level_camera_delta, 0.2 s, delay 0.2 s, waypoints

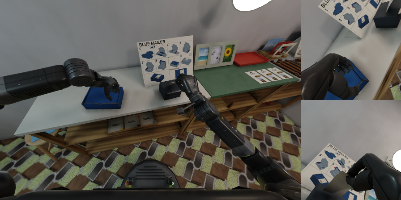R 151 370 430, -25 53 81, -16 -85 50, 0, tips 15 42 123, 20 51 126, 4 54 125, -12 47 120, -28 49 109. L -199 405 363, -2 100 -7, -26 -7 -96, 46, tips 15 -16 124, 21 -78 125, 4 -77 126, -12 -78 122, -27 -80 109. Base. Head 0 48. Camera 1358, 0 78 63, 100 0 0

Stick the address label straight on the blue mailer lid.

R499490503499501500500t503516494i500487494m500495498r500500500l500500500 L499500500501499500499t500500500i500501500m500501500r500501500l500501500 B500500500 E504501
